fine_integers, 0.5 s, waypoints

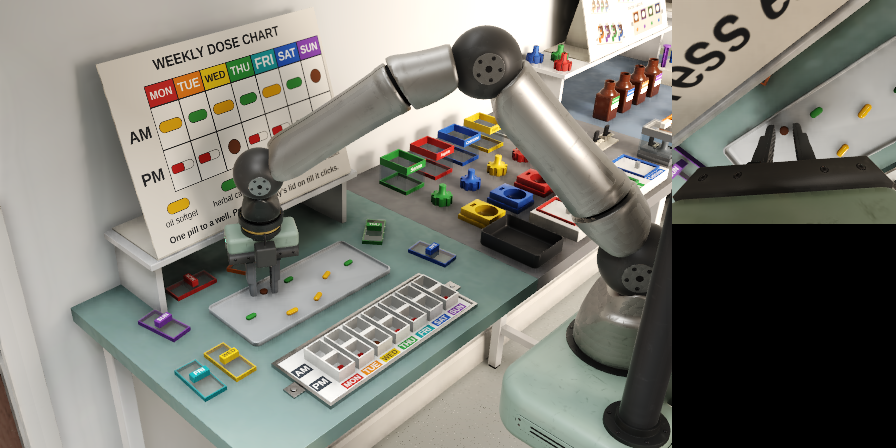R 497 357 869, 10 -5 -99, -50 -87 0, 24. Base. Camera -356 1006 1616, 62 -60 -51, -70 -72 -1
49682,35695,86891,30068,-7975,1795,2444,0,0,0

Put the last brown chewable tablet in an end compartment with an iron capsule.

49661,35717,86845,30070,-7974,1796,1832,0,0,0
